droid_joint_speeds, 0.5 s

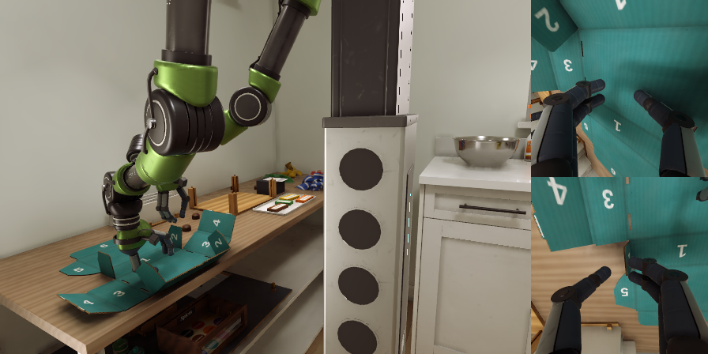R joints -19 19 58 -38 -102 -65, 510 -149 103, -10 -7 -99, 12 99 -8, 23, tips 0 -21 145, 12 20 147, -12 20 146. L joints -20 4 67 -2 -71 -76, 428 11 35, -7 -61 -79, 10 78 -61, 40, tips 0 29 145, 12 -28 147, -12 -28 147. Torso joints 790. Base. Camera -219 609 407, 46 -87 -18, -88 -47 -3

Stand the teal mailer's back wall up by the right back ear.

[-0.02, 0.14, -0.40, 0.02, 0.21, 0.15, 0.89, 0.000, 0.008, 0.000, 0.000, -0.011, 0.000, 0.000, -0.011, 0.001, 0.00, 0.00, 0.00, 0.00, 0.00, 0.00, 0.50, 0.000, 0.000, 0.000, 0.000, 0.000, 0.000, 0.000, 0.000, 0.000, 0.000, 0.000, 0.000, 0.000]
